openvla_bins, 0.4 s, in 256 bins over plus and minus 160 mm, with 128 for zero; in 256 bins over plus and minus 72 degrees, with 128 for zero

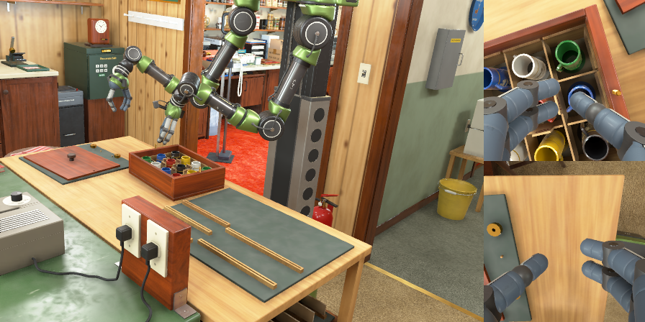R -541 -235 2030, -9 94 34, 62 -21 75, 30, tips 0 -24 146, 12 23 147, -12 23 147. L -303 -83 1751, -37 93 2, -38 -17 91, 10, tips 0 14 145, 12 -13 147, -12 -12 146. Base. Camera 675, 9 -94 -34

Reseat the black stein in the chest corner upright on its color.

128 128 128 128 128 128 60 128 128 128 128 128 128 128 128 128 160 124 157 157 108 103 20 128 128 128 128 128 128 128 128 128 128 128 128
